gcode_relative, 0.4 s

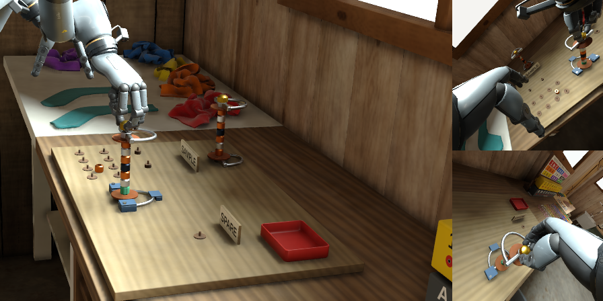R 519 53 194, -1 0 -100, 43 -90 0, 19, tips 17 29 123, 25 66 124, 6 64 124, -13 40 66. L 441 301 240, -1 0 -100, -99 16 1, 96, tips 17 13 122, 29 -106 123, 6 -107 125, -18 -107 121. Base. Camera 116 -1359 630, 39 87 -32, 92 -39 7

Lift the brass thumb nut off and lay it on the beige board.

T1 G91 G1 X-2.1 Y-0.4 Z-0.5 A0.2 B0.0 C44.5 S3.1
T1 M100 (thumb) 0.1 2.5 -0.8
T1 M100 (index) -0.5 -1.8 -0.3
T1 M100 (middle) 0.0 -1.5 -0.4
T1 M100 (ring) 0.0 0.1 -2.6
